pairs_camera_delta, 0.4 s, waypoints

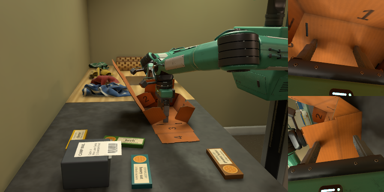R 49 -34 1149, 11 72 -68, -11 69 72, 82. L 80 82 1030, -1 96 28, -17 -28 95, 90. Base. Camera 382, 0 -96 -28

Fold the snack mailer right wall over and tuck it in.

R: position x=-1 y=+8 z=-16 rotation rx=+5.9 ry=-0.7 rz=+5.0 grip=-3 | L: position x=+0 y=-6 z=-2 rotation rx=+0.0 ry=+0.5 rz=+0.0 grip=+1 | base forward=+0 left=+0 turn_left=+0.0
